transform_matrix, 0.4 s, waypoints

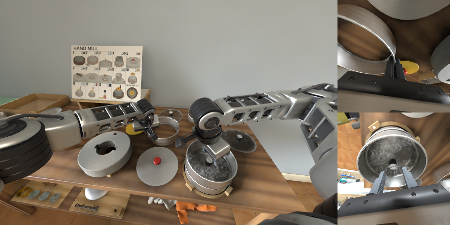R 288 -274 103, 0 -33 -94, 100 0 0, 46. L 561 -110 45, 43 -7 -90, 14 99 0, 4. Base. Camera 121 -36 453, 76 -34 -56, -40 -91 0
right matrix: 0.002 1.000 -0.002 0.288 0.943 -0.003 -0.333 -0.274 -0.333 -0.001 -0.943 0.103; gripper: 0.046
left matrix: -0.891 0.141 0.432 0.561 0.125 0.990 -0.065 -0.110 -0.437 -0.004 -0.900 0.045; gripper: 0.004
base: 0.000 0.000 0.000

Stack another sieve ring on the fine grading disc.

right matrix: -0.217 0.976 0.029 0.302 0.941 0.217 -0.258 -0.327 -0.258 -0.029 -0.966 0.137
left matrix: -0.891 0.141 0.431 0.560 0.126 0.990 -0.063 -0.112 -0.435 -0.002 -0.900 0.082; gripper: 0.000
